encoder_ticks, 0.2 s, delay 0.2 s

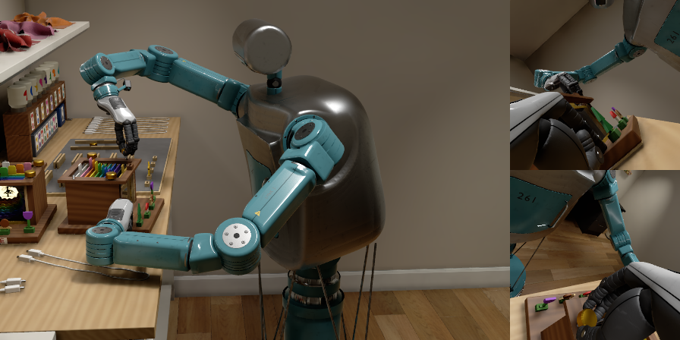R joints 130 40 -104 92 142 -74 -64, 485 -127 163, 0 0 -100, -34 94 0, 16, tips 15 31 124, 24 63 125, 7 61 125. L joints 65 29 -50 68 140 -82 -87, 512 66 28, -24 -73 -64, 20 60 -77, 0, tips 21 -44 81, 17 -51 125, 6 -44 75. Torso joints 179. Base. Camera 705 1598 638, -30 -91 -30, -95 31 1
3529,2508,864,3097,3667,1200,1324,16,15,31,124,24,63,125,7,61,125,2792,2383,1477,2827,3640,1115,1055,0,21,-44,81,17,-51,125,6,-44,75,179,0,0,2048

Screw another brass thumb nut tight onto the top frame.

3516,2508,863,3100,3659,1210,1321,1,17,45,119,23,55,122,6,55,122,2791,2383,1476,2826,3638,1115,1054,0,21,-44,81,17,-51,124,6,-44,75,179,0,0,2048
